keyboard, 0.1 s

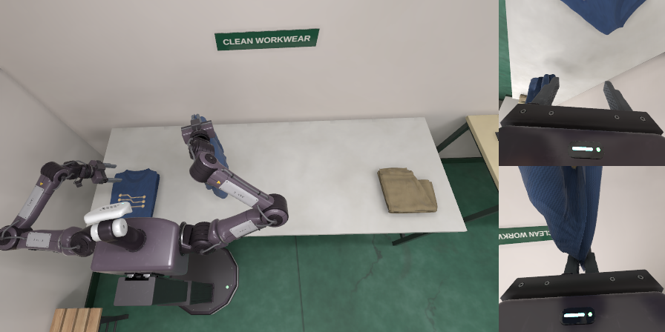R -241 810 603, -26 34 90, -96 -1 -27, 8. L -728 1176 546, 49 82 29, -51 0 86, 80. Base. Camera 1554, -4 90 44, 100 4 0

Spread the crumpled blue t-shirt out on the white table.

R> r10 x3 L> r9 s1
